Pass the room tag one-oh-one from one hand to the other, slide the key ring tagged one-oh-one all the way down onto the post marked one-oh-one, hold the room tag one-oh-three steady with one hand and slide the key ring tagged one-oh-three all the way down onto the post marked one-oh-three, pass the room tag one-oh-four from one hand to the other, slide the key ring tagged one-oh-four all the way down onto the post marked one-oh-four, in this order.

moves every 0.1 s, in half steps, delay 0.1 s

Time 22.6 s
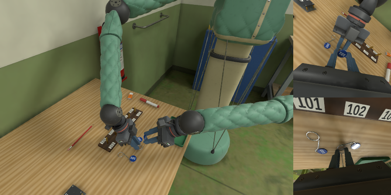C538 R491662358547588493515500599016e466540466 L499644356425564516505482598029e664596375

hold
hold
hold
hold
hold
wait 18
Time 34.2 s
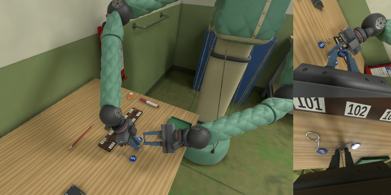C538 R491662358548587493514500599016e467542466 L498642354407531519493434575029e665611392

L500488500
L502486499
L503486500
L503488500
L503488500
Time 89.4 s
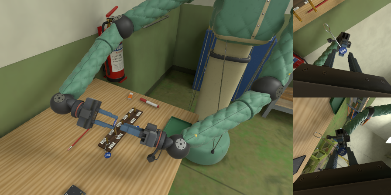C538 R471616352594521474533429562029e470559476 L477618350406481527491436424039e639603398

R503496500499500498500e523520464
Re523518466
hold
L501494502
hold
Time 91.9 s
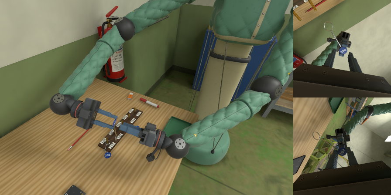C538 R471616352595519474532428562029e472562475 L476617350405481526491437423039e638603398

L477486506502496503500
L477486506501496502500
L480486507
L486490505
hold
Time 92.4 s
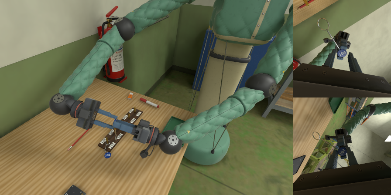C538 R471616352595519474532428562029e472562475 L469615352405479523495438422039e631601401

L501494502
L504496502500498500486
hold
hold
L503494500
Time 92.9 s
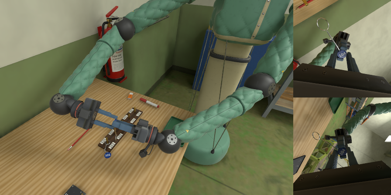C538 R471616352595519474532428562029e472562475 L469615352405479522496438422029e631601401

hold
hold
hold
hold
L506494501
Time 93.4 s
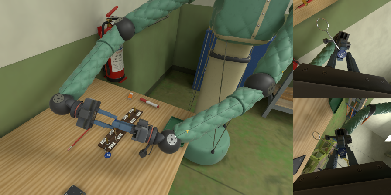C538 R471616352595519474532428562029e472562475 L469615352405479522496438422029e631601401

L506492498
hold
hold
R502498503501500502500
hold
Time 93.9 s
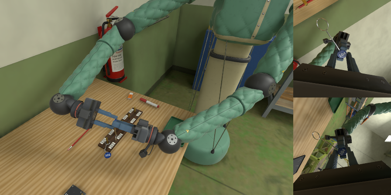C538 R471616352595519474532428562029e472562475 L469615352405479522496438422029e631601401

R502496503501500502510
hold
L506494501
hold
R498494504
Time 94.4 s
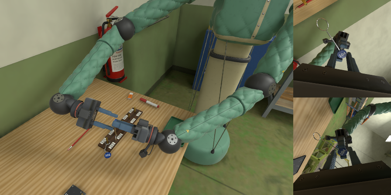C538 R471616352594520474532428562039e471562475 L469615352405479522496438422029e631601401

R489492505e520512463
R474490509e524516458 L510496500
R463488514e523510454 L520500498
R468488514 L526504498494502495500
L522504506485504486500
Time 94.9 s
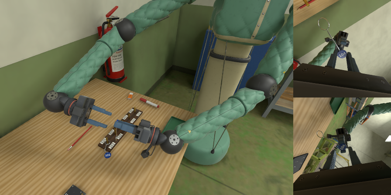C538 R463614354594520474532428562039e472563474 L472616351405481523494436423029e635602400

R501496504 L518502511481504477500
L518504514477504472500
L517506517474504472500
L516506518474504472500
L515508517476504470500
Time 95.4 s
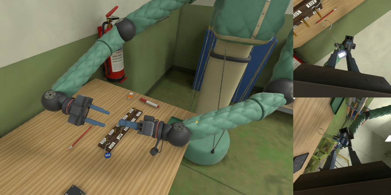C538 R462614354594520474532428562039e472563474 L476618355404507527477426436029e646600388

L515508517476506470500
L516506515475506469500
L516506515475506469500e486416436
L515508514476508470500e474418450
L515510514476508470500
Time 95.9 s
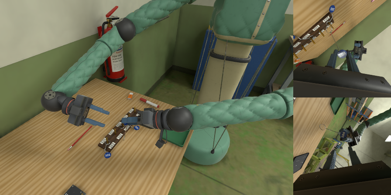C538 R462614354594520474532428562039e472563474 L479622359413541526451424458029e652575363

L515508511478508469500
L514510509478510469500
L514514509480512470500
L514514509480512470500
L514514505480512470500
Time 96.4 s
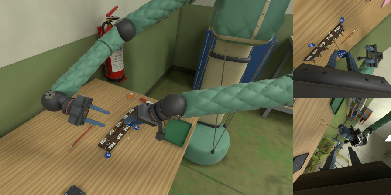C538 R462614354595520474532428562039e472563474 L482626361428566523430432476029e646557355

L512514503480512470500
L512516503482514469500
L512516503482514469500
L512518503482514469500
L511518502483516470500
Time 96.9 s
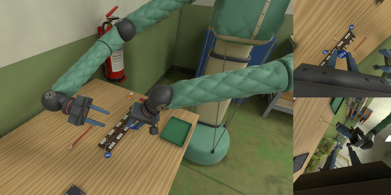C538 R462614354594520474532428562039e472563474 L485632362453587517412453496029e634544356

L510520500485516469500
L512518499485516469500
L510516500484516467500
L512516499482516469500
L510518500484514472500
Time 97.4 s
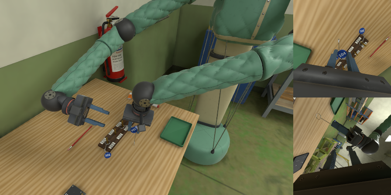C538 R462614354594520474532428562039e472563474 L487638361483598508403482515029e618538365

L509520499488512477500
L510526500490510483500
L508532501493504490500
L508540504
L506542508
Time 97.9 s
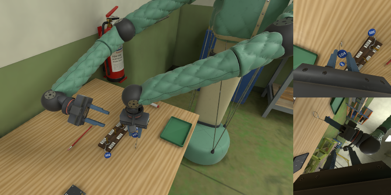C538 R462614354594520474532428562039e472563474 L488646361500600500403500524029e606540375

L512540516
L523538535
L531530546
L535524549
L536516553
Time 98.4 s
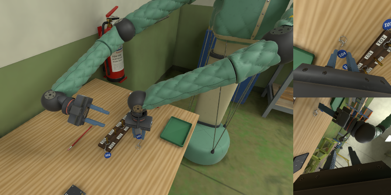C538 R462614354594520474532428562039e472563475 L493658368500600500403500524029e608546376

L536506556
L536500553
L534500554
L536502553
L535502551
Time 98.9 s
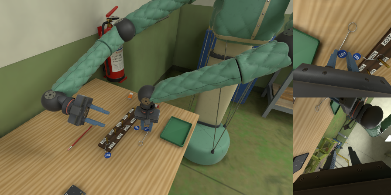C538 R462614354594520474532428562039e472563474 L503660384499600500403500524029e615544369

L530500545
L525502538
L521502529
L520502528
L518504524
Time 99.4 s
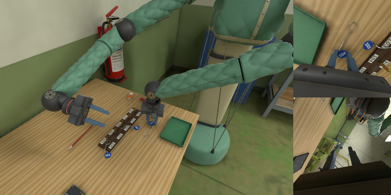C538 R462614354594520474532428562039e472563474 L509662394500600500403500524029e617543367

L513508518
L508508511500500500510
hold
hold
hold
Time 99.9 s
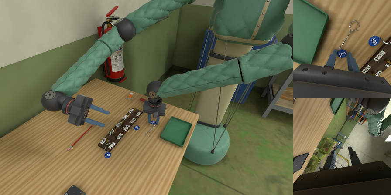C538 R462614354594520474532428562039e472563474 L511664396500600500403500524039e618544367

hold
hold
L503490500
L503478500500502500500
L496468491495506504500
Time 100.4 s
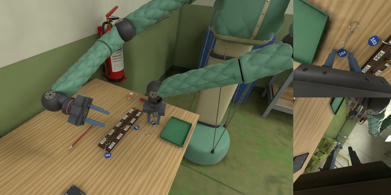C538 R462614354594520474532428562039e472563474 L511662396500600500403500525039e618543367

L486462473489514505500e482474506
L479464458483522507500e480474507
L477476448481524509500e483486510
L480488442481524509496e491508509
L481492440481524509500e505532506
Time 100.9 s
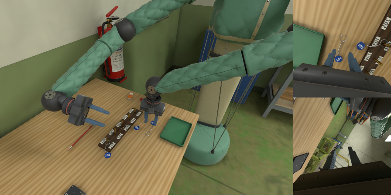C538 R462614354594520474532428562039e472563474 L505655385492599487410498543034e616535365

L487496448483520507500
L492496469488514504500
L495496484492508503500
L498496494
L502496499498502501500
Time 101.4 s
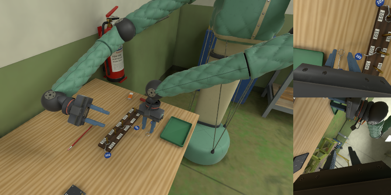C538 R462614354594520474532428562039e472563474 L502655376487597479415500553035e617537365

hold
hold
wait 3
L501498502
hold
hold
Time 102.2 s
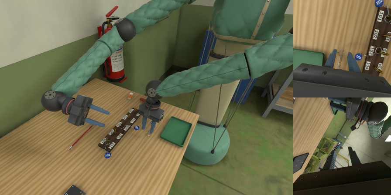C538 R462614354594520474532428562039e472563474 L502655376486597479415500553035e617537365

hold
L503506500
L503518500498500501500
L501526502
L500526500
L503522500
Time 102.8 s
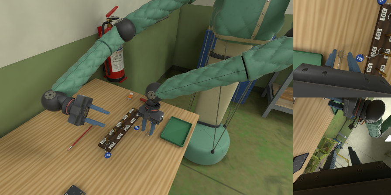C538 R462614354594520474532428562039e472563474 L502659376486597478415500553035e617540366

L504514499e494542519
L503506500e497538517
hold
L503500500500500500486
hold
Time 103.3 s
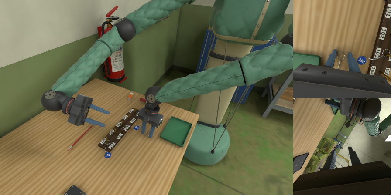C538 R462614354594520474532428562039e472563474 L502663375486597478416500554034e617544367

hold
hold
L503492500
L503480500498500501495
L499462508498504501500
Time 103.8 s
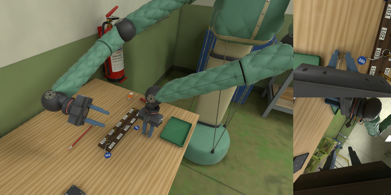C538 R462614354594520474532428562039e472563474 L502662375486596478416500554024e618543367

L492446520500514500500
L486442532502522499500
L480450544502528499500
L470464554500532500500
L463482564500532500500
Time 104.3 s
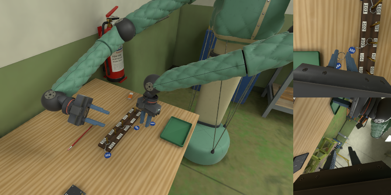C538 R462614354594520474532428562039e472563474 L496650385482597481429500570024e615536366

L454494563500532500500
L447496553500530500500
L445496540500528500500e458540555
L445496533500526503500e466554555
L453498527500522503500e469548552
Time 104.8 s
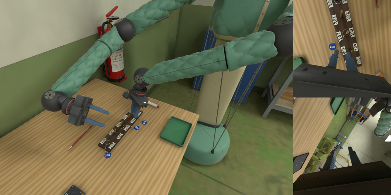C538 R462614354594520474532428562039e472563474 L481649398478597487451500587024e606542377

L469496518500516503500
L482496513500510503500
L494496505
hold
L501496502
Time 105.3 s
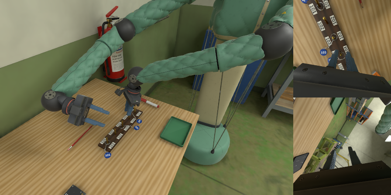C538 R462614354594520474532428562039e472563474 L476650400476596489458500591024e603544381

hold
hold
hold
hold
L504494502500502500500e494528519
Le504550519
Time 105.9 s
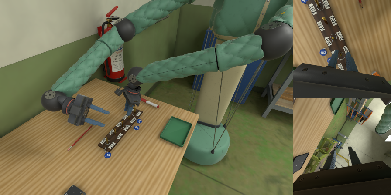C538 R462614354594520474532428562039e472563474 L476650400476596489458500591024e603545381

Le506562523
Le507568527
Le507568530
Le505566534
Le503560535
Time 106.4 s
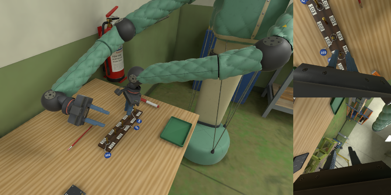C538 R462614354594520474532428562039e472563474 L476649401476597489459500591024e609560383

L503500500498498501500e500554537
L503506500499496498500e493538537
L503512498499492498500
L500522497500480500500
L500528497500470500500
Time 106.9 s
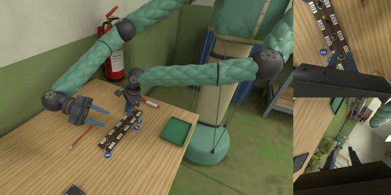C538 R462614354594520474532428562039e472563474 L476652400478597488454501589024e610569388

L500530497500466500500
L499528498498468501500
L500520500498476501500
L504512499498484501510
hold
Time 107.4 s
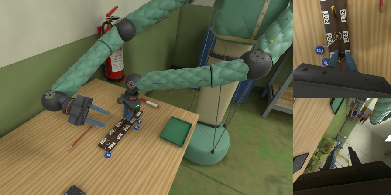C538 R462614354594520474532428562039e472563474 L475660399481597482433501574024e607572394

L503498500500498500500
hold
L501496502
L501486502
L501472502
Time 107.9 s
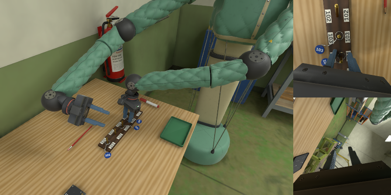C538 R462614354594520474532428562039e473563474 L475661399482597482431501572034e607572394

L503450500
L505428504500500500505
L514418505
L521412509500500500515
L531410512
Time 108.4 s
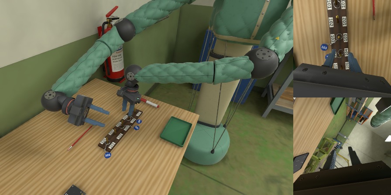C538 R462614354594520474532428562039e472563474 L476644400482597482431501572048e610565385

L539410513500500500510
L539418516
L533428515
L525446511
L516470508
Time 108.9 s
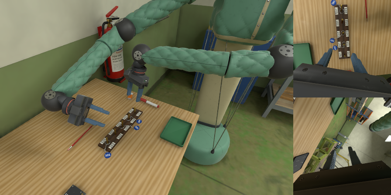C538 R462614354594520474532428562039e472563474 L485623403481596481431501572059e617558375

L508486504
L506492501
hold
hold
hold
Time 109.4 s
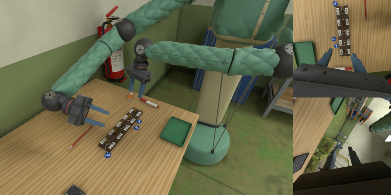C538 R462614354594520474532428562039e472563474 L487620404482597482431501572059e617558374

hold
hold
hold
hold
hold
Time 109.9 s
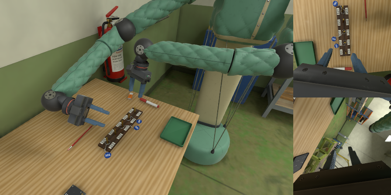C538 R462614354594520474532428562039e472563474 L487620404482597482431501572059e617558374

done
